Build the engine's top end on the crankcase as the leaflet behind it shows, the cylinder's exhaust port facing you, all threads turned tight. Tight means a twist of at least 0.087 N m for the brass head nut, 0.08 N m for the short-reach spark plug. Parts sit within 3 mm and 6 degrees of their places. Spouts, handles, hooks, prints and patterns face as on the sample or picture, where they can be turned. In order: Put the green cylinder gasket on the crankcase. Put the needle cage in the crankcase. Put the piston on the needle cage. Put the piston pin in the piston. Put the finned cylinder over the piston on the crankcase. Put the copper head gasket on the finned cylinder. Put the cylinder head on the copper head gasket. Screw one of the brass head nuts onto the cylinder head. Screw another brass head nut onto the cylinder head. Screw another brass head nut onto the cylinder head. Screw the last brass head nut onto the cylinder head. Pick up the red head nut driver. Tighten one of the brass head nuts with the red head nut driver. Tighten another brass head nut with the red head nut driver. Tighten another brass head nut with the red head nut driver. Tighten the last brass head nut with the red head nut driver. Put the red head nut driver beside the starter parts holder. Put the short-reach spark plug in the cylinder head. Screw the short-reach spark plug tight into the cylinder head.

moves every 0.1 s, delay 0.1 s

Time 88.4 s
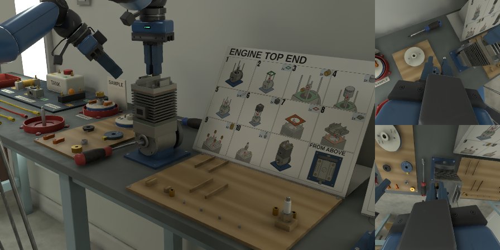C519 R476554514500600500586500449009e470495434 L449559539565574515523500403024e389529454

R499500499500556500500
R499500499500556500500
R499500499500555500500
R499500499500555500500
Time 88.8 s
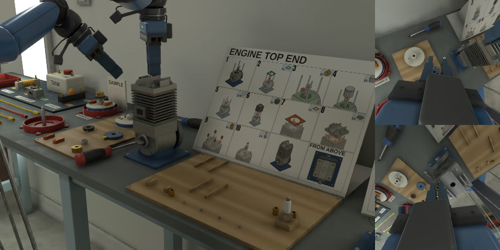C519 R476554513500600500518500402009e470495434 L450559539565574515523500403024e389529454

R499500499500555500500
R499500499500555500500
R499499499500555500500
R499499499500555500500
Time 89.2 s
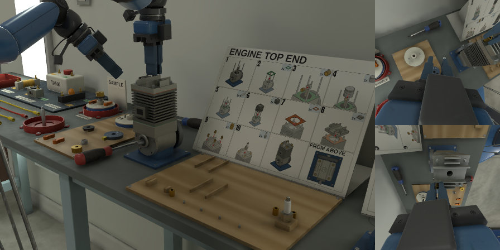C519 R476554513500600500439500421009e470495434 L449559539565574515523500403024e389529454

R499499499500555500500
R499499499500552500500
R499499500500532500500
R499499500500511500500
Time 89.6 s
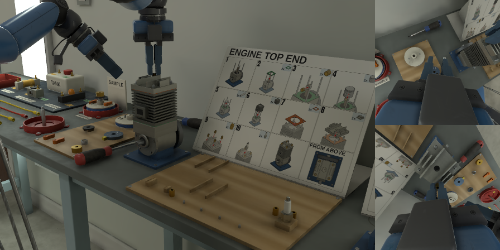C519 R476554513500600500402500480009e470495434 L449559539565574515523500403024e389529454

hold
hold
R500499499500500500510
hold
hold
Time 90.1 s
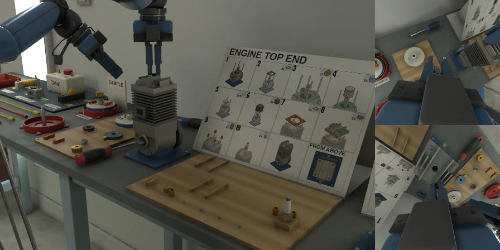C519 R476554513500600500400500490009e470495434 L449559539565574515523500403024e389529454

hold
hold
R500500500
R500499500
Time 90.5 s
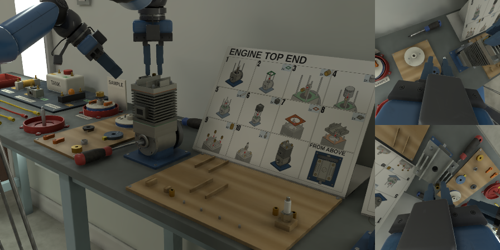C519 R476554513500600500400500490019e470495434 L449559539565574515523500403024e389529454

R500493499501498500500
R500488496501493500503
R502490487500478500500
R505495477500463500500
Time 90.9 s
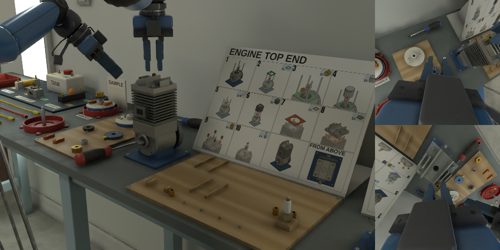C519 R476551512500600501402500481021e470497433 L449559539565574515523500403024e389529454

R506499471502455499500
R506500469502452499500
R506500469502450498500
R506500470503449497500
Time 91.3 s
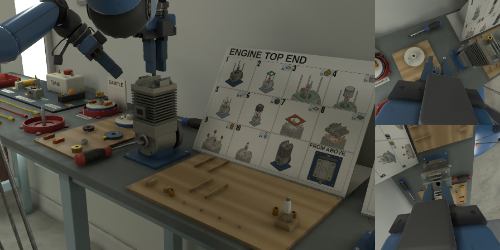C519 R479550499500600503437503423022e471508422 L449559539565574515523500403024e389529454

R506502470503449497500
R506503470502450496500
R506506470502450495500
R506510469501450495500
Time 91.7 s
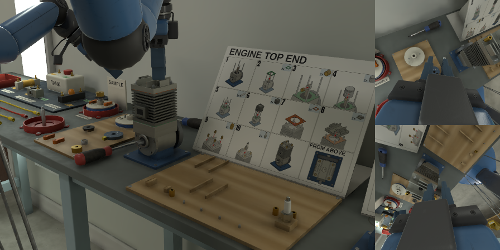C519 R481551486501600509509509401022e471519408 L449559539565574515523500403024e389529454

R506515469499450495500
R506520469497450495500
R506526469496450496500
R506530468495450497500
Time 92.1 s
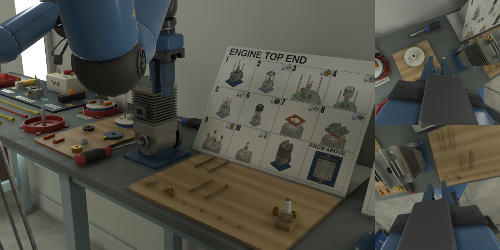C519 R484558472502600508576504435022e470525394 L449559539565574515523500403024e389529454

R505532468496450498500
R506533468496450498500
R506533468497449498500
R505532469497451499500
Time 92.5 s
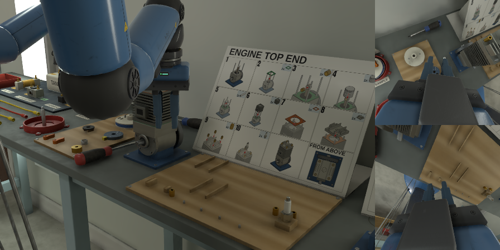C519 R487573458501600503600499505022e469530381 L449559539565574515523500403024e389529454

R504528473498457500500
R504523478499464500500
R503516485499475500500
R502510491499485499500
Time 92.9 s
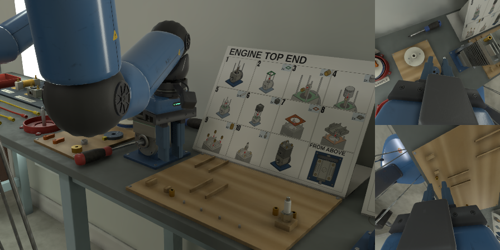C519 R489585447500600500579500562022e468531371 L449559539565574515523500403024e389529454

R501505496500493499500
R500501499500498500500
R500499500
R500499500500500500500
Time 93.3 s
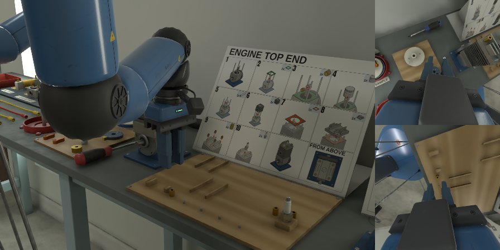C519 R489586445500600500572500569022e467532368 L449559539565574515523500403024e389529454

R500501500
R500505500
R500511500500501500500
R500518500500502500500
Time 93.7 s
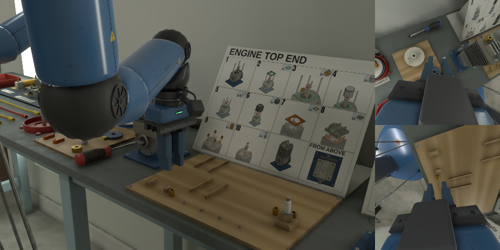C519 R489588445500600500572500569022e467532368 L449559539565574515523500403024e389529454

R500524500
R500523500500501500500
R500519500
R500514500
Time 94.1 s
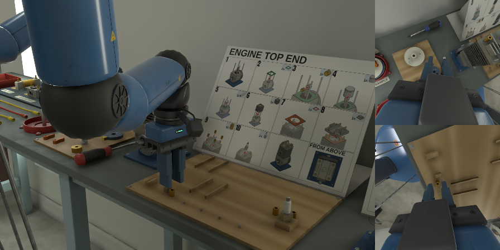C519 R489598445500600500574500567022e467532369 L449559539565574515523500403024e389529454

R500510499
hold
hold
R500500500500500500478
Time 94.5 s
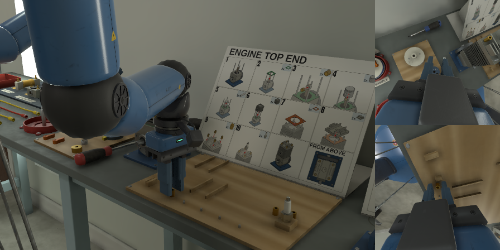C519 R489601445500600500574500567022e467532369 L449559539565574515523500403024e389529454

hold
hold
hold
hold
hold
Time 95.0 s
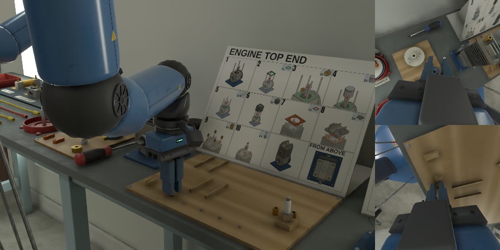C519 R489602445500600500574500567009e467532369 L449559539565574515523500403024e389529454

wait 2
R500492500
R499484502501498500500
R497476507501492500500
R494470513501486500500
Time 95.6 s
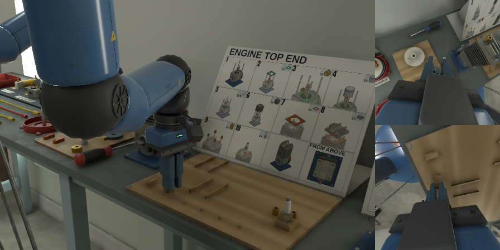C519 R489599446500600500574500568009e467532369 L449559539565574515523500403024e389529454

R491462522501477499500
R489456528502470499500
R488453532503466498500
R488452532504465498500
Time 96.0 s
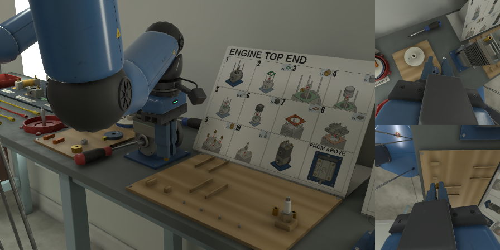C519 R485582455501600503547497588009e468531375 L449559539565574515523500403024e389529454

R488452533506466497500
R487452533508466496500
R486453534506464495500
R486456536504462495500
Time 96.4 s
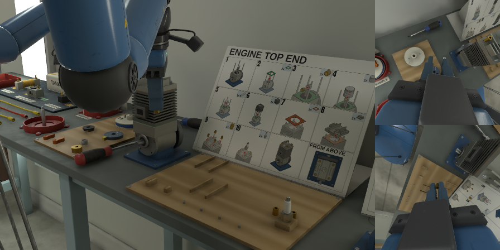C519 R480561469502599513495487599009e468528387 L449559539565574515523500403024e389529454

R485465540502457494500
R483476543500453493500
R482487544498451493500
R482496542496452494500
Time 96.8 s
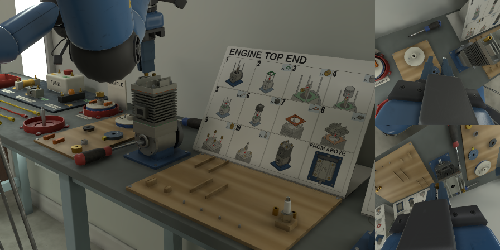C519 R473545486501599517435488575009e468521404 L449559539565574515523500403024e389529454

R485506534494461496500
R489512523493471498500
R494514510492484499500
R498513501492494500500
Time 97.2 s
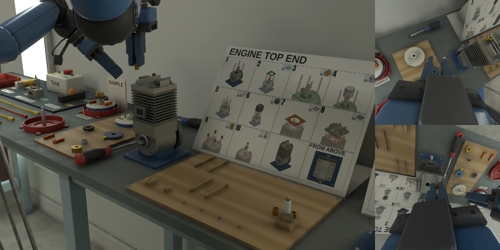C519 R466547502500600507403498525009e466510420 L449559539565574515523500403024e389529454

hold
R501502499499500500500
hold
hold
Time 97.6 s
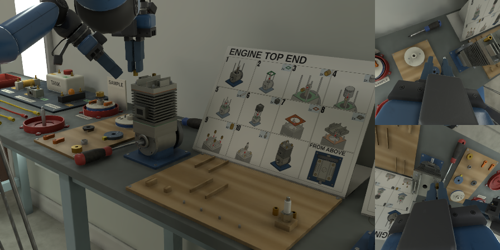C519 R466550502500600500402500520009e465507424 L449559539565574515523500403024e389529454

R500504500
R500509500500501500500
R500510500
R500507500500504500500
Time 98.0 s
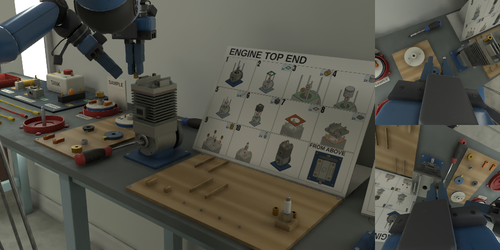C519 R466552502500600500402500521009e465507423 L449559539565574515523500403024e389529454

R500503500500523500500
R500500499500544500500
R499499499500553500500
R499499499500555500500
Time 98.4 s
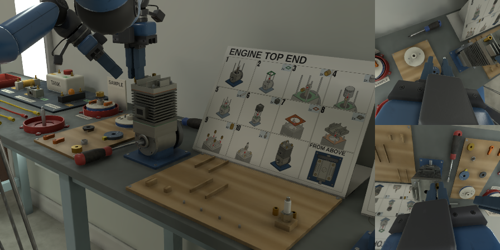C519 R466554502500600500415500553009e465507423 L449559539565574515523500403024e389529454

R499499499500556500500
R499499499500555500500
R499499499500555500500
R499499499500555500500
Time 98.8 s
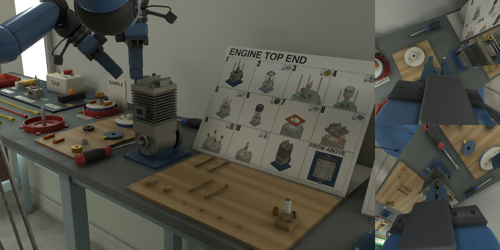C519 R466554502500600500483500599009e465508423 L450559539565574515523500403024e389529454

R499499500499555500500
R499499500500555501500
R499499500500555501500
R499499500500555500500
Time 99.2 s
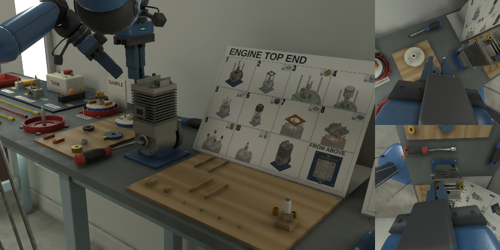C519 R466554502500600500562500578009e465507423 L450559539565574515523500403024e389529454

R499499500500555500500
R499499500500556500500
R499499500500556500500
R499499500500555500500
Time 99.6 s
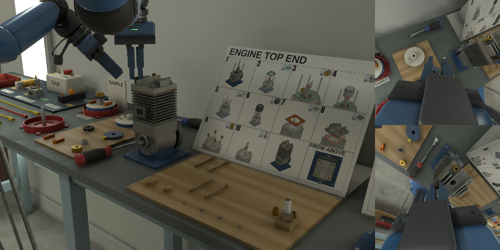C519 R466554502500600500600500505009e465507423 L450559539565574515523500403024e389529454

R500499500500555500500
R500499500500555500500
R500499500500555500500
R499499500500556500500
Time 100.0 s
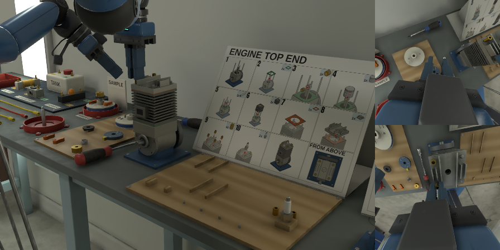C519 R466554502500600500570500429009e465507423 L449559539565574515523500403024e389529454

R500499500501556500500
R500499500501555500500
R500499500500555500500
R500499500500556500500
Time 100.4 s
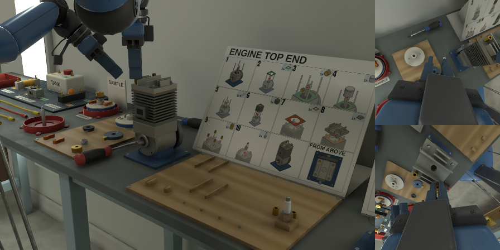C519 R466554502500600500504500400009e465507423 L449559539565574515523500403024e389529454

R500499499500556500500
R500499499500555500500
R500499499500555500500
R500499499500551500500
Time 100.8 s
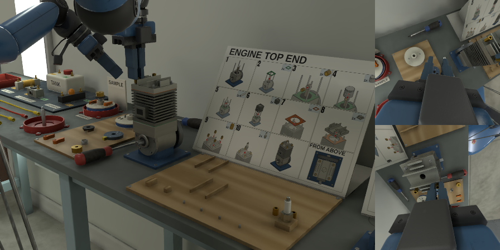C519 R466554502500600500421500439009e465507423 L449559539565574515523500403024e389529454

R500499499500532500500
hold
R500499499500502500500
hold
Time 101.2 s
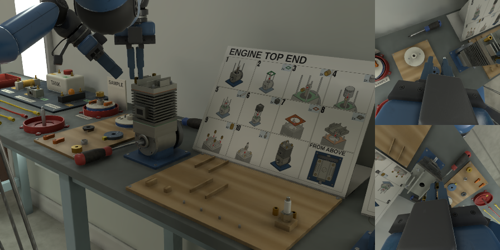C519 R466554503500600500401500483009e465507423 L449559539565574515523500403024e389529454

hold
R500499498500500500510
hold
hold
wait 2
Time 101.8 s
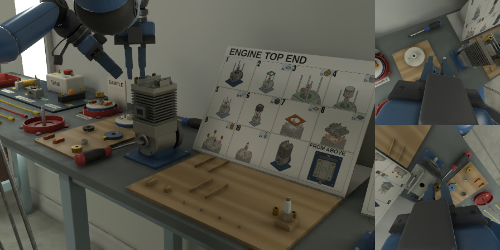C519 R466554502500600500401500484019e465507423 L449559539565574515523500403024e389529454

hold
R500498501
R500493500501499500500
R503489498503496500503
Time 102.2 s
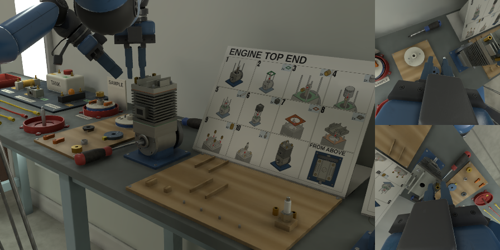C519 R466553502500600500401500484019e465507423 L449559539565574515523500403024e389529454

R511490489504485500500
R520494480503473499500
R528499471502462497500
R533502466502455497500
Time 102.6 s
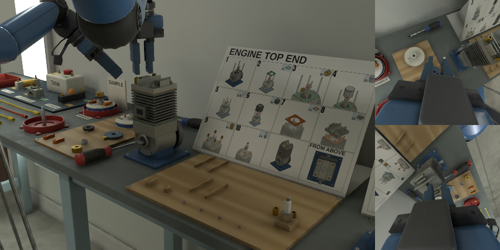C519 R472550496500600506411503455022e467512418 L449559539565574515523500403024e389529454

R535506464501452497500
R535510463499451496500
R535515463499451495500
R535520463499451495500
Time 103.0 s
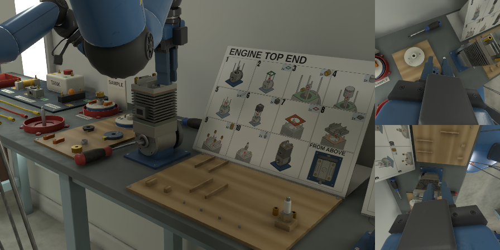C519 R488553480501600507464507407022e472521404 L449559539565574515523500403024e389529454

R535522463498452496500
R535522464497452497500
R535523463496451498500
R535523463496451498500
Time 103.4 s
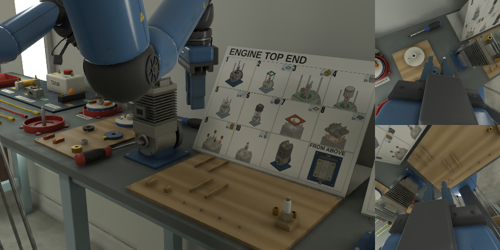C519 R503563464501600506536505407022e475527390 L449559539565574515523500403024e389529454

R534522464496452498500
R533521464497453499500
R533522464498453500500
R533522465498453500500
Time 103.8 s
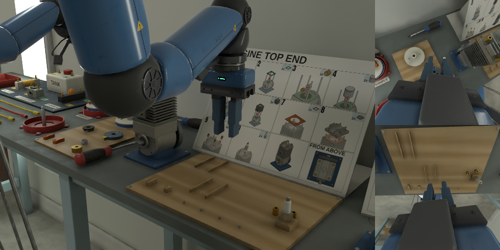C519 R519573448500600501589501454022e477529381 L449559539565574515523500403024e389529454

R533521466499454499500
R532520467500455499500
R527518471500461499500
R522514477500469499500
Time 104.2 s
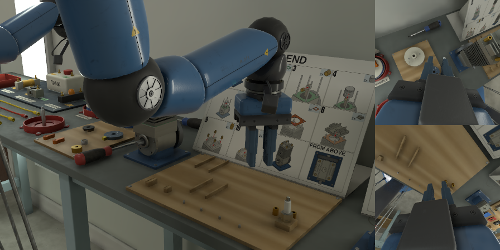C519 R533583433499600501598500521022e478530375 L449559539565574515523500403024e389529454

R515509485499478499500
R509505491499486500500
R505502496500493500500
hold
